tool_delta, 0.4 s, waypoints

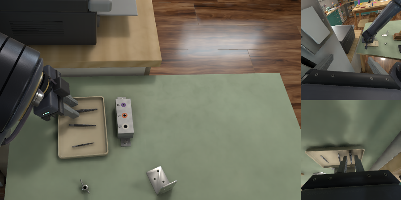R -88 741 406, 50 86 10, -20 0 98, 22. L -496 422 362, 72 51 47, 38 29 -88, 110. Camera 765, 12 85 51, 99 -14 0

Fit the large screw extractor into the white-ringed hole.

R502501503500500500478 L500500500500500500500
